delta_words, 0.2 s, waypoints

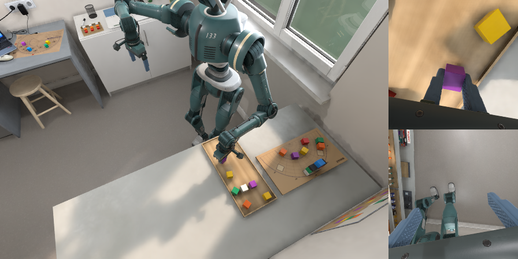R -307 695 880, 0 100 0, -72 0 70, 110. L 122 1012 472, 0 100 0, -74 0 -67, 29. Base. Camera 1050, -3 83 55, 100 3 0

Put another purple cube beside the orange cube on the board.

R right 0 L right 26 up 23 away 2 cw 2 close 10 B500500500
